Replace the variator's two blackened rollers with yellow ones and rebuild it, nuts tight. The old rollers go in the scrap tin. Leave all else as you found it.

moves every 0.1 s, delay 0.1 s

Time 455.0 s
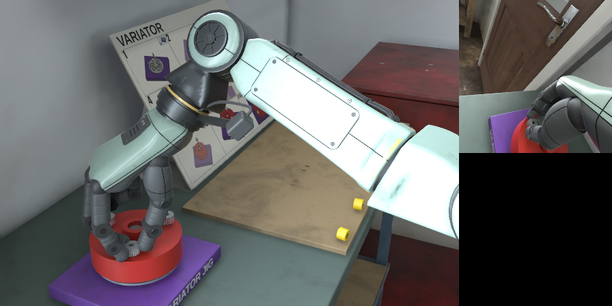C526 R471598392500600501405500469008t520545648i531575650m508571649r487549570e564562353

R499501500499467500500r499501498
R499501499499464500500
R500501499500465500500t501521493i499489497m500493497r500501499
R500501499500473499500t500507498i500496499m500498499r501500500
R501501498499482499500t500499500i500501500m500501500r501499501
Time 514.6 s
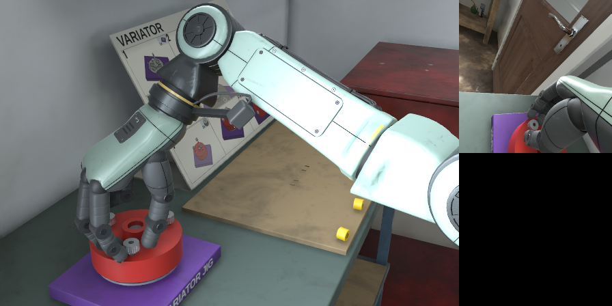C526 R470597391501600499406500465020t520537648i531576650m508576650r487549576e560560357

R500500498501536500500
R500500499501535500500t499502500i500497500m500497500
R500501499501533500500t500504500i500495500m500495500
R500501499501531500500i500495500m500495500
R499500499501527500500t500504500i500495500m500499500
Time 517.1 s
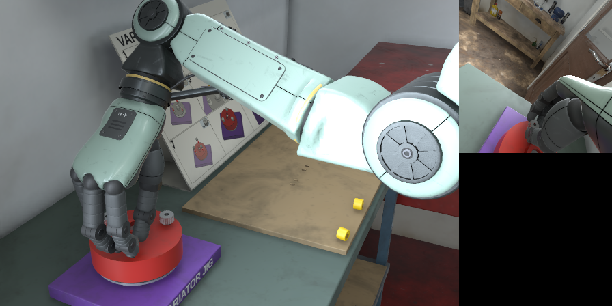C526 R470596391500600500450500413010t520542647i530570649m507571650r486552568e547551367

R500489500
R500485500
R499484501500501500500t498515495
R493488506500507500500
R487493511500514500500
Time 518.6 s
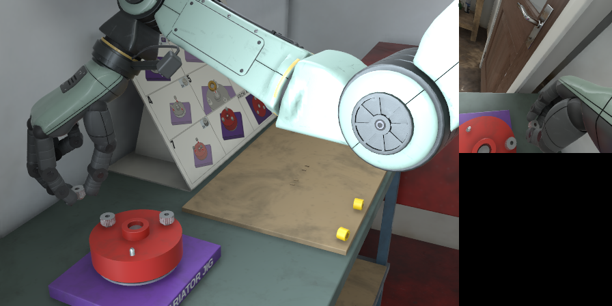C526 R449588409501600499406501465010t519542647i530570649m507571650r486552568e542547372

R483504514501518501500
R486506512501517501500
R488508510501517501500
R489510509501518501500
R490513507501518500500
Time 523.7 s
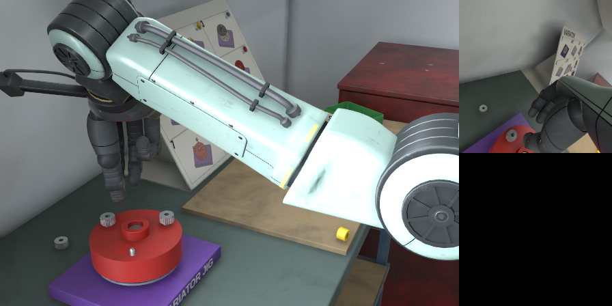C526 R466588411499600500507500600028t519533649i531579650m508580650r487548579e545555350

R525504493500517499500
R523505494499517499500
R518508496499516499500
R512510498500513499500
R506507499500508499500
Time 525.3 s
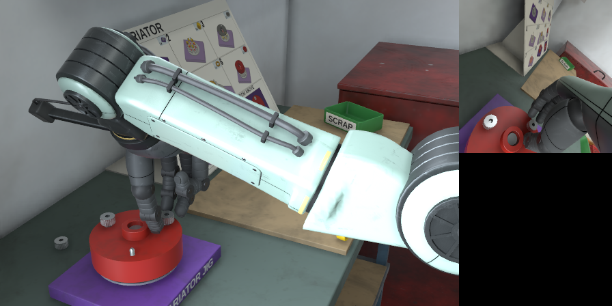C526 R479598408500600500541500591027t519533649i531579650m508580650r487548579e548558348

hold
Rt500501500m500498500
Rt500505500i500497500m500495500
hold
Rt501505500i500496500m500495500
Rt501505500i500496500m500495500
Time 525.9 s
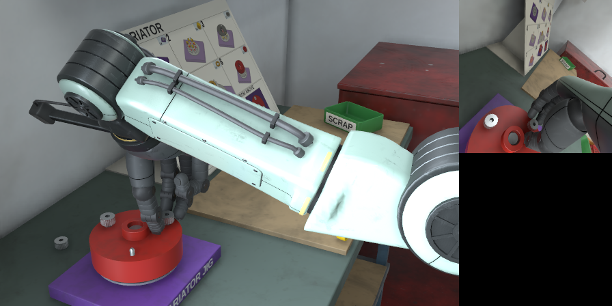C526 R478598408500600500541500591022t519536649i531577650m508576650r487548579e549558348

Rt500505500m499500500
Rt500505500i500496501m500501500
Rt500506499i500496500
Rt500506500i500501500
Rt500501499i500499499m500499499
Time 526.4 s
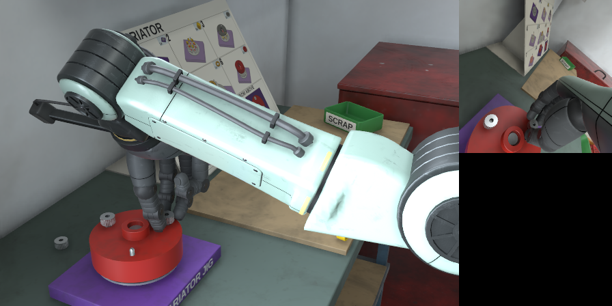C526 R478598408500600500541500591014t519541649i531573651m508575650r487548579e549558348

Rt501507497i499494498m500496498r500500499
Rt502514495i498489497m499492497r500500497
Rt502519494i498488497m499490497r500500496
Rt502517495i498490498m499493498
Rt502518494i498490497m500493497r500500497
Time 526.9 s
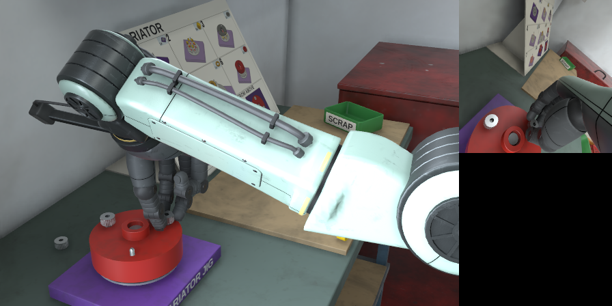C526 R478598408500600500541500591010t519543648i531571650m508573649r487548576e549558348

Rr500500497
Rr500500497
R501501500500499500500t503522492i498489496m500491496r500501497
R501501500500492500500t503526490i498487495m499489495r500501497
R501501500500483500500i498486495r500501497
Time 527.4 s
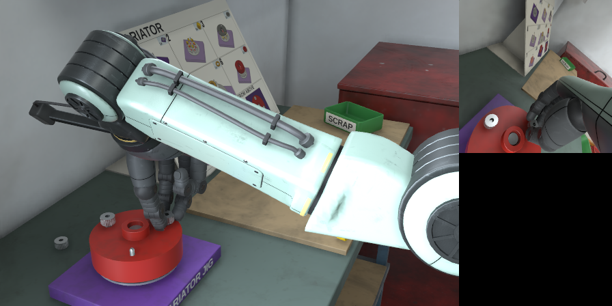C526 R478598408500600500539500592009t519543648i531571650m508573649r487549572e549558348

R501501500500472500500r500501497
R501501500500463500500i497487495r500501498
R501501501500461500500
R501501501500463500500r500502499
R501501501500465500500
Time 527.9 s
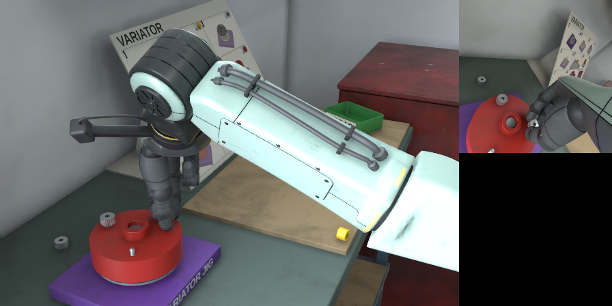C526 R479598408500600500480500598008t520544648i531570650m507572649r487550568e563563344

R501501501500466501500
R501501501500468501500
R500501501500468501500
R500501501500468500500
R500501501500468500500t502524491i497488496m500491496
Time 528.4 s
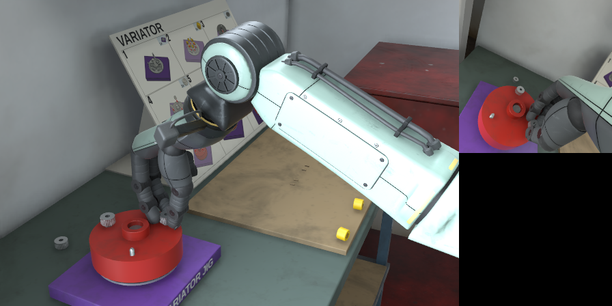C526 R479598408500600500426500568008t520544648i531570650m507572649r487552567e572565344

R500501501500473501500t501511496i499495498m500496498
R500501501500481501500t500499500i501500500m500501500
R499501501500495500500i500501500
R499501500500510500500m500501500
R499501499500521500500t499500500i499501500m500501500
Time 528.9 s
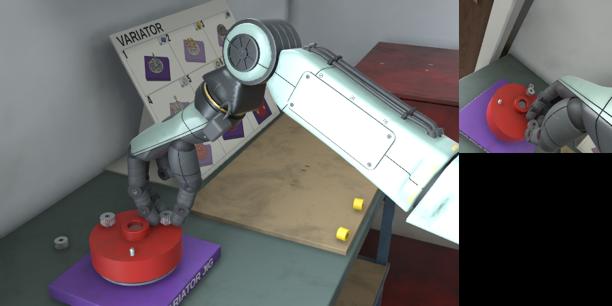C526 R479598408500600500410500543012t520541649i532572650m507573649r487552567e572565347

R499501499500528500500t500499500i500502500m500502500
R499501500500531500500t501497500i500504500m500504500
R499501500501532500500
R499501499501533500500t502497500i500503500m500501500
R498501499500534500500m500499500
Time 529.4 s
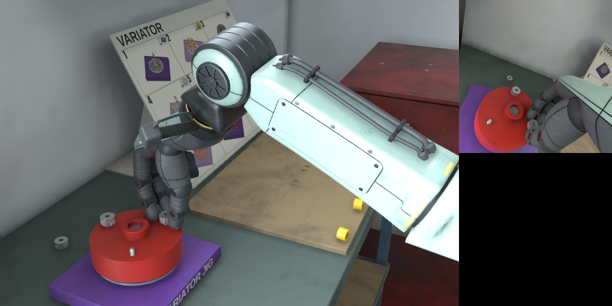C526 R479598408500600500445500584018t518539648i531576650m507577649r487552567e571565344

R498501499500535500500t502498500m500497500
R498501500500537499500i499500500m501501501r500497509
R499501500500539499500t500503500i499496500m501498500r500497512
R499501500501541499500i500496500m501496500
R499500500501534499500i500496500
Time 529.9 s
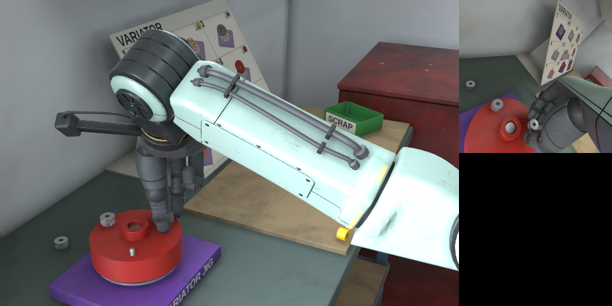C526 R479598408499600500512500599017t519538648i531574650m508576650r487549577e559562345

R499500500500522499500t500503500i500501500m500496500
R499500500499506499500t501503500m500501500
R500501500500490499500t501501500i500499500m500499500
R501501500500476500500t502510497i499492498m500493497r500500498
R501501500500466500500t502520493i498487496m499488495r500500496
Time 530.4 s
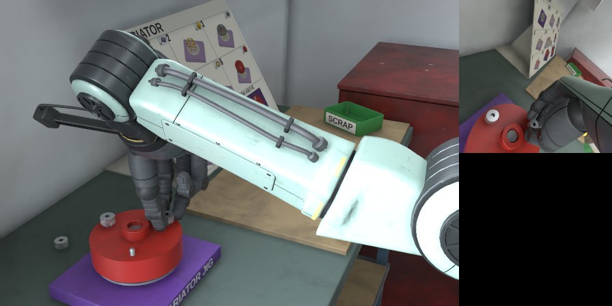C526 R479598408500600500526500596013t520541648i531574650m508574650r487549579e551559347

R501501500500462500500t502525490i498486495m499486494
R501501500500462500500m499488494r500500497
R501500500500464501500m500488495r500500497
R500500500500466501500t501524491r500500497
R500500500501467501500r500501497
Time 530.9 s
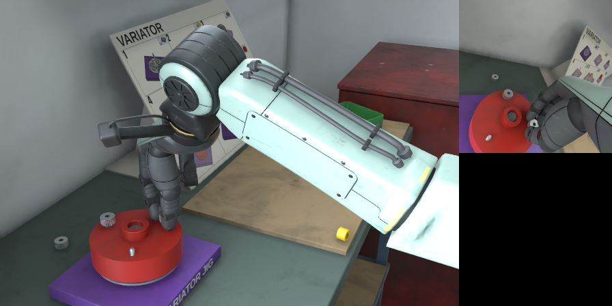C526 R479598408501600500459501591009t521543648i531571649m508571649r487549574e567564344

R500500500500468501500t500524490r500501497
R500500500500468501500
R500500500500469501500r500501497
R500500500500472500500t501514495i498494498m499493497r500500499
R500500501500479500500t501501500i500499500m500499500r500500501
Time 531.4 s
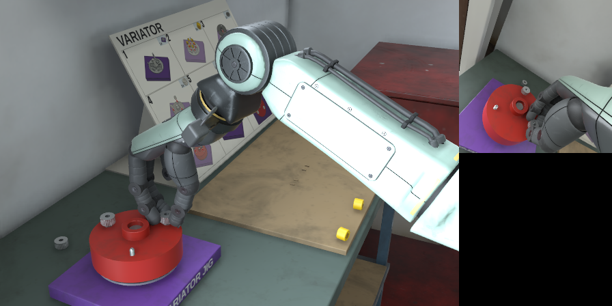C526 R479598408500600500414500551009t519543648i531570649m508572650r487550570e573565345

Rt501500500i500501500m500501500
R500500500499506500500t501500500i500501500
R500501499499518500500t501500500i500501500m500501500
R499501499500526500500i500501500m500501500
R499501499501531500500t501498500i500503500m500503500
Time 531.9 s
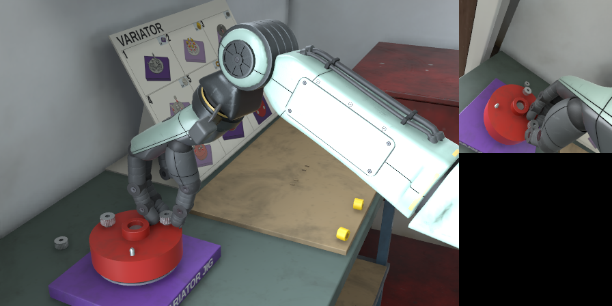C526 R479598408500600499417500555014t520540648i531572650m508574650r487550571e572565346

R499501499501533500500t501498499
R499501499500533500500t501498499m500503499
R499500500500533500500
R499500500500534499500i500499500m500501500
R499500500500536499500m500499501r500500501
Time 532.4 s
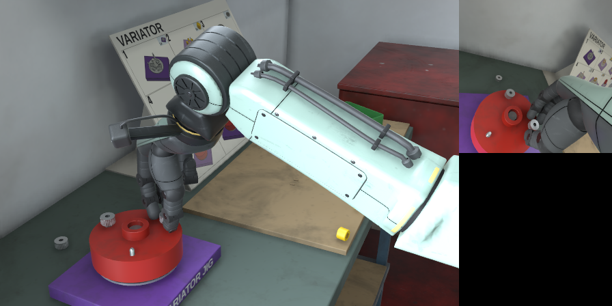C526 R479598408499600500465500594019t520538647i531575649m508577649r487550571e569565343

R499500500500538499500t499500501i499498500m500498500r500498509
R499500500500541499500t499501501i499496500m500495500
R499500500500537499500m500495500
R500500500500526499500t500503500i500502500
Rt500503500m500501500
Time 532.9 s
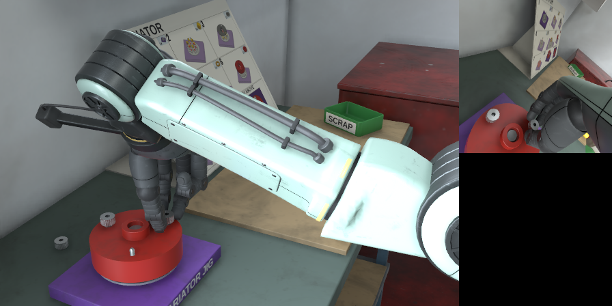C526 R478598408499600500533500594015t519539648i531572650m508574650r487548580e552559347

R501500499500494499500t500503500
R501500499500480499500t500499500m500499499
R501501500500468500500t500506498i499496499m500493498r500500498
R501501500500462500500t501517494i498490497m499489496r500500496
R501500500500462501500t502525490i498487496m499486494
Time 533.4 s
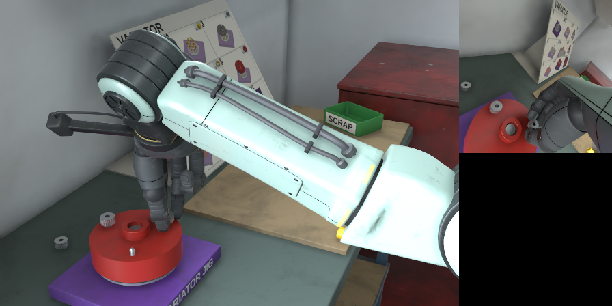C526 R479598408501600500503500600012t520542648i530574649m508573650r487548579e557561346

R500500500500464501500r500500496
R500500500501466501500r500500497
R500500500500467501500r500500497
R500500501500468501500r500501497
R500500501500469501500r500501497
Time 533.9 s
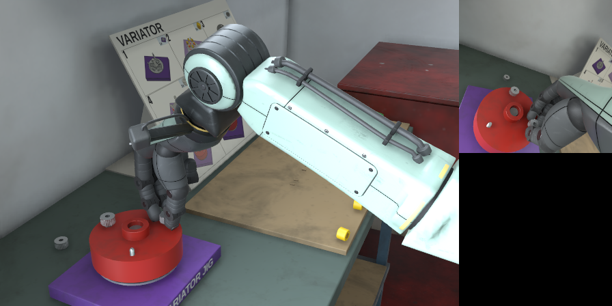C526 R479598408500600500440500580009t521543647i530572649m508571649r487548573e570565344

R499500500500469500500
R499500500500470500500t501516495i499492498m500492497r500500498
R499500500500476500500t500505498i500498499m500498499r500500501
R499500500500486500500t501500500i500501500m500501500
R499500500499501500500t500500499
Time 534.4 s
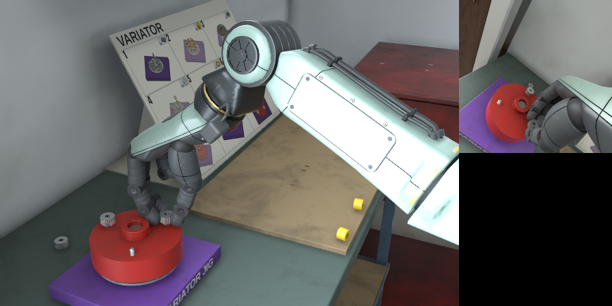C526 R479598408500600501408500540011t520542648i531572649m508571649r487549571e572565347

R500500499499515500500i500502500m500501500
R500500499500525500500t500501500m500501500
R500500499500531500500t501500500i500502500m500502500
R499500499500533500500
R499500499500533499500i499500500
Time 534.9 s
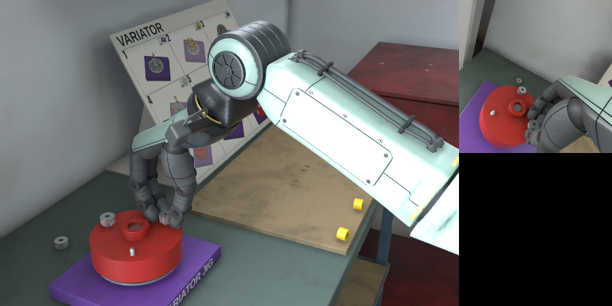C526 R479598408499600499429500571015t520540648i531575649m508575650r487549572e572565344

R499500500501533499500i500499500m500500499
R499500500501535499500m500499499
R500500500501537500500
R499500500501538500500t499499501i500500501m501502501r500499508
R499500500500540499500t499501501i500497501
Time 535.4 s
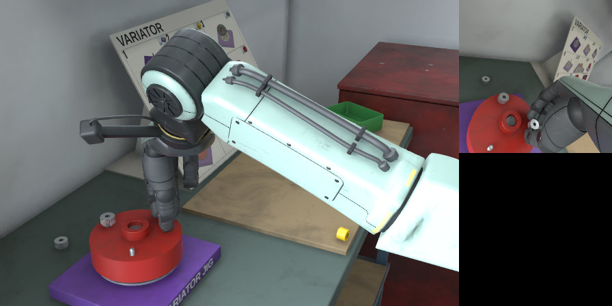C526 R479598408499600500488500599015t521540648i531574649m508575649r487549572e565564344

R499500500500539499500i500502501
R500500500500530499500t499503500
R501500500500519498500t500504500
R501500500500509499500t500504500i500502500
Rt500501500i500498500m500499500
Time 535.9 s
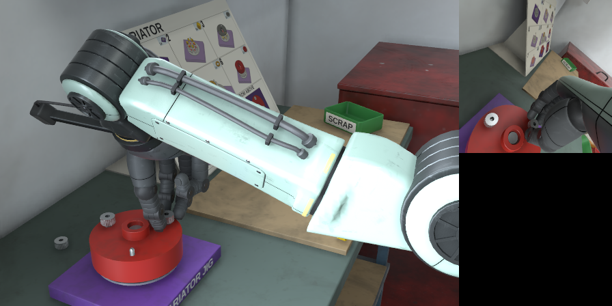C526 R478598408500600500540500592015t519542649i531576650m509577650r487548580e549558348

Rt501510496i499493498m499494498r500500498
Rt502520492i498488496m499490496r500500496
R500500501500498500500t502519493
R500500501500491500500t501511496i499494498m500497499r500500496
R501500501500482500500t501512496i499494498m500497499r500500497
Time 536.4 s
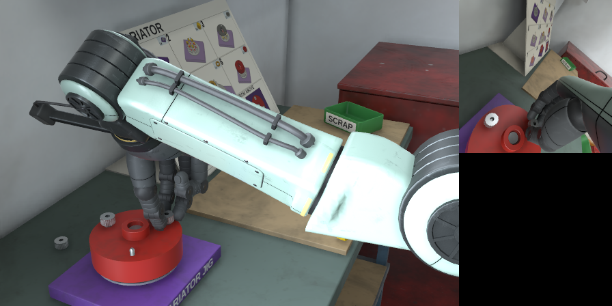C526 R478598408500600500538500593010t520544648i530573649m508573649r487548576e549558348

R501500501500471500500t501514495i499493498m500496498r500500497
R501500500500463500500t501517494i499492498m500495498r500501497
R501500500501462500500r500501497
R501500501501463501500r500501497
R500500501500465501500r500501497
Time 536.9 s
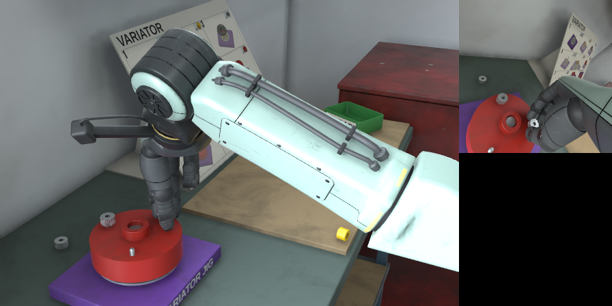C526 R479598408501600500479500598010t519544648i531573650m508573649r487549571e563563344

R500500501500467501500
R500500501500468501500
R500500501500468501500r500501498
R499500501500468500500
R499500501500469500500t502514496i499493498r500501499
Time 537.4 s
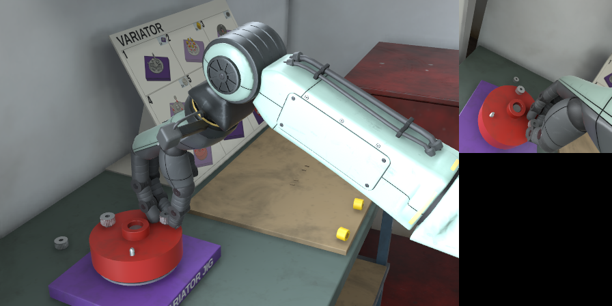C526 R480598408500600501425500566010t519544648i531573650m508573649r487551568e572565344

R499500501499475501500t501506498i500497499m500498499r500500501
R499500501499482501500t500500499i500501500m500501500r500499501
R499500500499496500500t500499500r500499501
R499500500500511500500i500501500
R499500499500522500500i500501500m500502500
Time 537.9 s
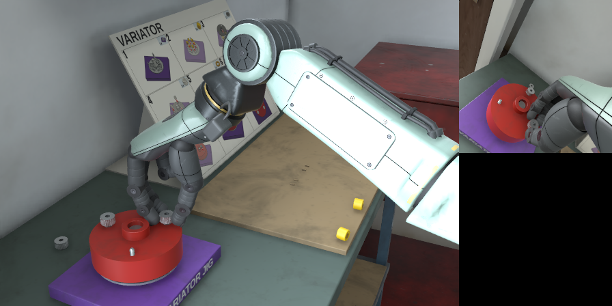C526 R479598408500600500410500543014t519541648i531574650m508574649r487550568e572565347

R499500499500529500500t500500499i500502500
R499500499500531500500
R499500499500532500500m500499500
R499500500500533500500
R499500500500534500500m500498500
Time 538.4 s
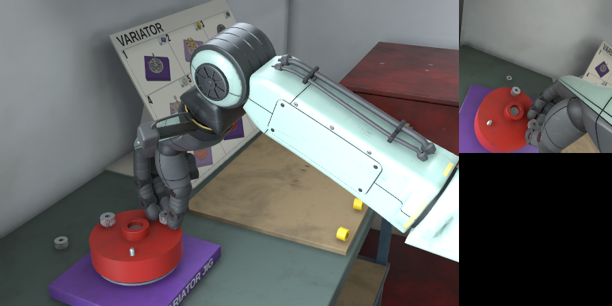C526 R479598408500600499446500584016t519540647i531575650m508575649r487550568e571565344

R499500499500535499500
R498500499501536499500t501496501i500499500m500501501r500498511
R498500500500539499500i500496500m500498501
R498500500500541499500m500502501
R499500500500533499500i500496500
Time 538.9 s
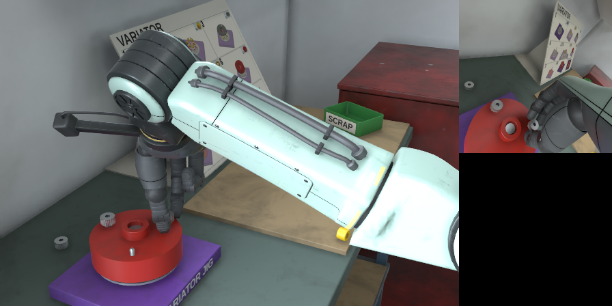C526 R479598408499600500514500599018t520537648i531573650m508574650r487548578e559562345

R500500500500520499500t500501500i499500500m500499500
R500500500499504499500t501509498i499497499m500494498r500501498
R501500499499489499500t501516496i499494498m500491497r500500496
R501500499500475499500t501515496m500492497
R501500499500465500500t501513496i499492497m500492497r500500497
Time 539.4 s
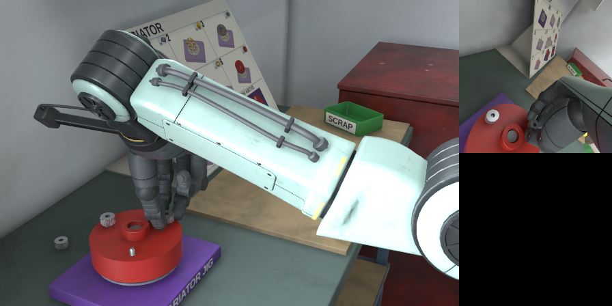C526 R478598408500600500526500597011t521542647i531571650m508573649r487549577e551559347

R501500500500461500500r500500497
R501500500500462501500t500514495i498491497m499491496r500500497
R501500500500464501500m499491497r500501497
R501500500500466501500i498492498r500501497
R501500500500467501500
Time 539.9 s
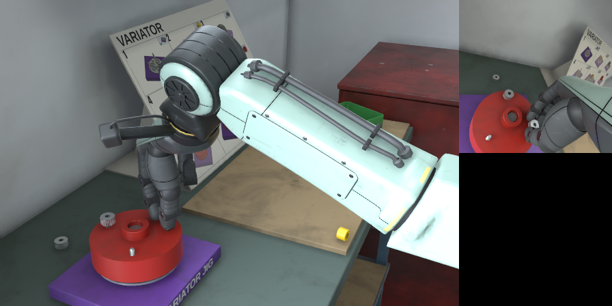C526 R479598408501600500458501591010t521542647i531570649m508572649r487549572e567564344

R501500500500468501500r500501497
R501500500500468501500
R501500501500468500500
R501500501500472500500t500507498i499496499m500496498
R501500501500479501500t499500500i500499500m500500501r500499501
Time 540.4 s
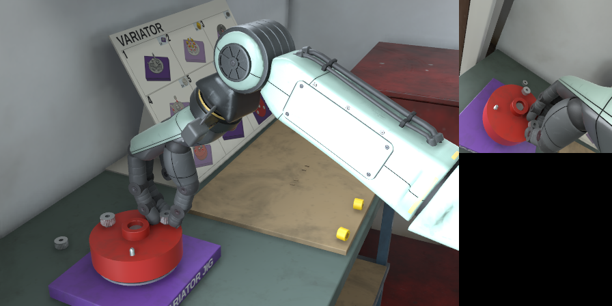C526 R479598408501600500414500551010t521542647i530570650m508571650r486550569e572565346

R500500500500492501500t500499500i500501500m500501500
R500500500500507500500m500501500
R500500500500519500500t500500499i500501500m500501500
R500500499500527500500t500499500i500501500m500501500
R500500499500530500500i500502500m500502500
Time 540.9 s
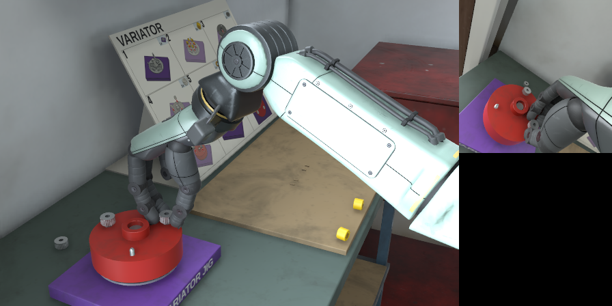C526 R479598408500600500418500557014t521540647i531572650m508573650r487549570e573565346

R499500500500532500500m500501499
R499500500500533500500m500501499
R499500499500533500500t500501500
R499500499500534499500
R499500500500535499500t499498501i500499500m501501501r500500503
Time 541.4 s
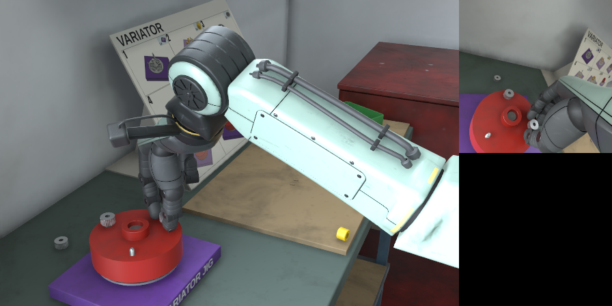C526 R479598408499600500467500594016t521539648i531574650m508575649r487549570e569565343

R498500500500537499500t498500501m501497501r500499510
R498500500500540499500t498502501m500496501
R499500500500536499500t499504500m500494500
R499500499499524499500t500505500m500499499
R499500499499509499500t501503499i500498499m500497498
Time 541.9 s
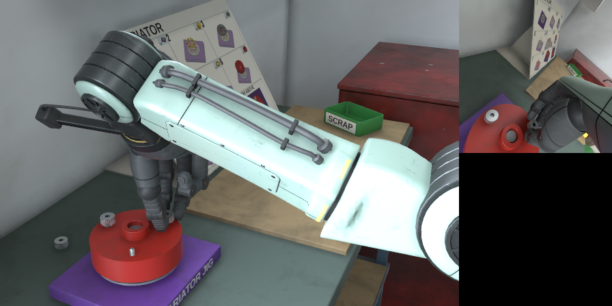C526 R479598408499600501534499594014t519540649i531574650m508572651r487548579e552559347

R500500500499493499500t501510497i499494498m499493497r500500498
R501500500500478500500t502516494i499491497m499489495r500500496
R501500500500467500500t502518494i498491497m499489496
R501500500500462500500r500500496
R500500500500463501500r500500497
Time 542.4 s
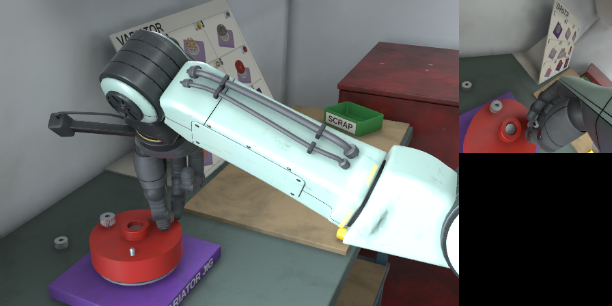C526 R479598408501600500502500600010t520543648i531572649m507571650r487548576e557561346

R501500500500464501500r500500497
R501500500500466501500m500492496r500501497
R500500500500467500500
R500500500500468500500t500517494r500501497
R500500500500469501500
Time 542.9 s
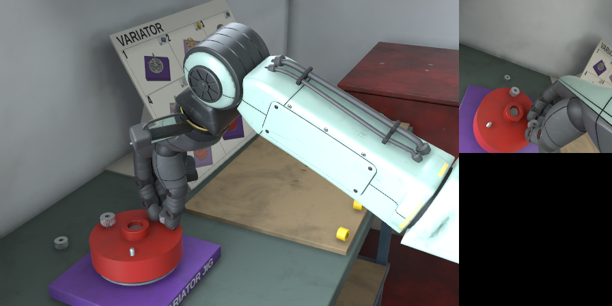C526 R479598408501600500439500579010t520542648i530572649m507570650r487549571e570565344

R500500501500469501500r500501497
R500500501499471501500t500511497i500495499m500495498r500501499
R500500500499477500500t500503500i500499500m500499500r500500501
R500500500500487500500t500499500i500501500m500501500
R500500500500503500500
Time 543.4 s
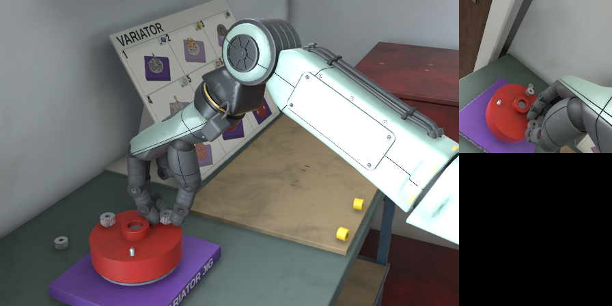C526 R479598408500600500408500540011t520541649i531572650m507571650r487550569e572565347

R500500499500517500500t500500499i500501499m500501499
R500500499500526500500t500500499i500501500m500501500
R500500499500530500500t500498500i500503500m500503500
R499500500500532500500i499503500
R499500500500533500500
